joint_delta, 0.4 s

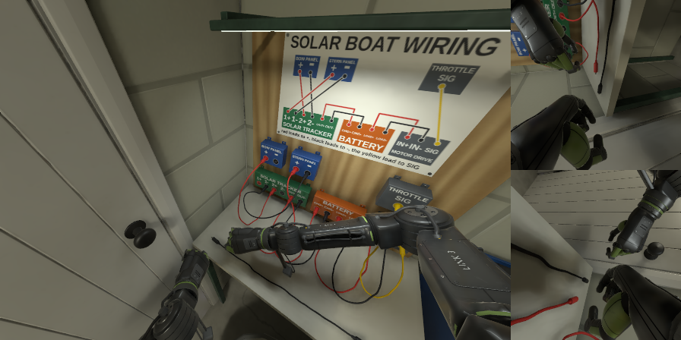R joints 68 32 -107 107 10 -18 -5, 435 48 67, 71 30 -63, -39 92 0, 14, tips 17 26 107, 17 67 108, 6 44 74, -10 40 66, -22 39 59. L joints -14 29 -38 134 -38 -72 -2, 348 208 58, 44 64 -63, -82 57 0, 11, tips 17 -29 107, 17 -65 108, 6 -43 74, -10 -40 66, -21 -39 60. Torso joints 464. Base. Head -2 39. Camera 107 -3 644, 78 -3 -63, -3 -100 0

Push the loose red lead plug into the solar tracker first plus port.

R615403369327567743493501t500500500i500500500m500500500r500500500l501500499 L499500500501499500500501t500500500i500500500m500500500r500500500l500500500 B500500500 E500500
